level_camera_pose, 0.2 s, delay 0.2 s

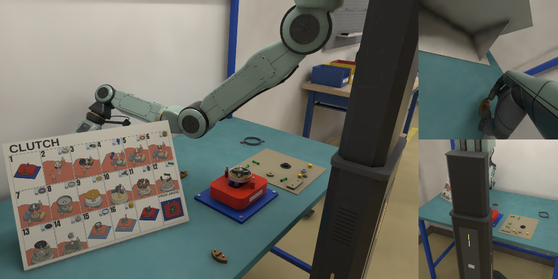R -427 533 974, -24 97 7, -41 -3 -91, 14, tips 22 33 129, 23 77 131, 8 54 76, -14 51 68. Base. Camera 587, 1 39 92, 100 -3 0
R393633494476597507459497409014t500500500i500500500m500500500r500500500 B500500500

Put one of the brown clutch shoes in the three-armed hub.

R393633494476597507460497409000t500510496i502489495
